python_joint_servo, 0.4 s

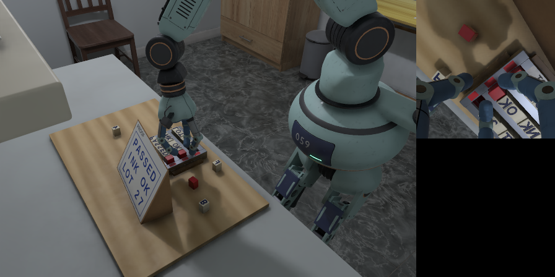R joints 24 30 113 24 38 30, 398 -134 879, 0 22 -98, 27 -94 -21, 34, tips 0 -25 146, 21 13 146, -21 13 146. Torso joints 281. Base. Camera 723 435 1429, -45 -64 -62, -82 58 0
arm.servo_j([0.425, 0.525, 1.967, 0.421, 0.668, 0.518])
arm.gripper.move(0.034)
arm.move_thumb(0.000, -0.025, 0.146)
arm.move_index(0.021, 0.013, 0.146)
arm.move_middle(-0.021, 0.013, 0.146)
torso.move(0.281)
base.move(0.000, 0.000, 0.000)

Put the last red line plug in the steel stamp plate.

arm.servo_j([0.299, 0.492, 2.020, 0.293, 0.557, 0.055])
arm.gripper.move(0.035)
arm.move_index(0.022, 0.013, 0.146)
